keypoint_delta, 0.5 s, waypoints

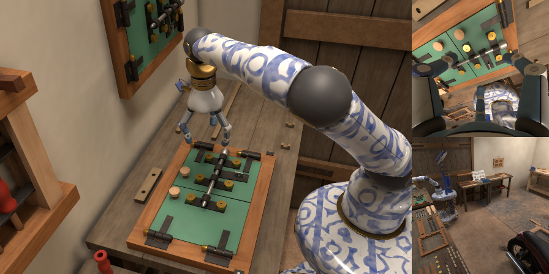R 0 580 718, 7 100 -1, 95 -6 30, 91, tips 0 -54 147, 46 27 147, -46 27 147. Base. Camera 1557, -1 64 77, 100 1 0

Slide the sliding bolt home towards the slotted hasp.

R462461440468495430504507573t500474500i526515499m474514499 B500500500
